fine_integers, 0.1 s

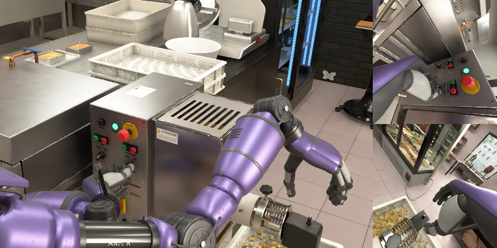R 1017 -648 954, 7 -2 -100, 53 -85 5, 100, tips 26 19 218, 37 144 220, 7 145 219, -22 146 213, -48 149 191. L 777 -73 936, 100 6 0, 6 -91 42, 9, tips 27 -64 218, 37 -100 220, 7 -98 220, -22 -95 213, -49 -99 191. Camera -240 -968 1763, 76 49 -43, 56 -83 4
101750,-64850,95425,29831,8502,905,9991,2620,1875,21758,3664,14450,21952,678,14522,21935,-2156,14563,21269,-4814,14915,19132,77745,-7291,93623,19926,5054,20200,856,2677,-6444,21752,3667,-10041,21965,665,-9798,21979,-2191,-9468,21314,-4856,-9944,19099

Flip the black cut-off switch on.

101761,-64879,95384,29810,8516,883,9996,2629,1886,21761,3660,14473,21953,673,14531,21931,-2152,14586,21271,-4775,14831,19138,77837,-7326,93698,21383,2804,21539,613,2577,-6444,21752,3667,-9941,21965,665,-9598,21979,-2190,-9250,21309,-4853,-9603,19098
